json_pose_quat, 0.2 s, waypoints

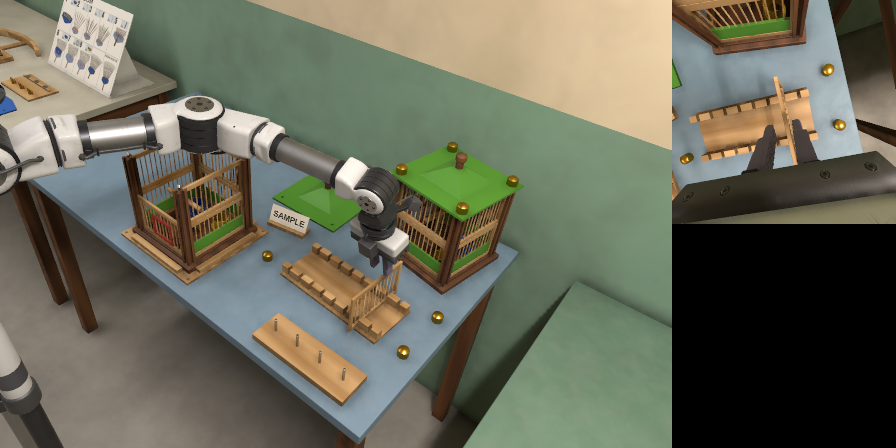R 725 -494 145, 26 -1 -97, -6 -100 0, 24. Base. Camera 14 -886 889, 63 46 -63, 63 -77 7
{"arm": {"position": [0.725, -0.494, 0.145], "rotation": [0.002, 0.991, -0.032, 0.129], "gripper": 0.024}, "base": [0.000, 0.000, 0.000]}

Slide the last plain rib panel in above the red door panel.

{"arm": {"position": [0.727, -0.496, 0.140], "rotation": [0.005, 0.991, -0.033, 0.131]}, "base": [0.000, 0.001, 0.000]}
